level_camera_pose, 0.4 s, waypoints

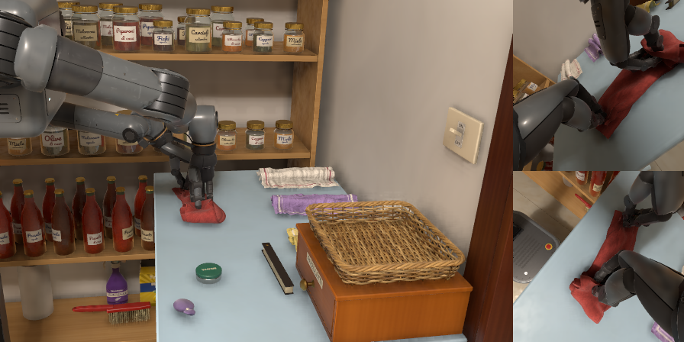R -127 597 1290, 11 77 -63, -11 64 76, 0, tips 18 43 122, 25 59 125, 6 59 125, -13 52 121. L -181 610 1449, 4 100 -1, -100 4 -8, 0, tips 16 -44 123, 24 -50 125, 6 -47 125, -13 -47 121. Base. Camera 630, 1 36 93, 100 -4 0
R468649572511577437489564576000t500500500i500500500m500500500r500500500 L455653612504600499400504492000t500500500i500500500m500500500r500500500 B500500500

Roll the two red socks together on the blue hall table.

R469649568512575435489566574000t503525488i498481492m500490495r500501501 L454653612503600499400503491000t506471485i498519491m500510494r500499500 B500500499
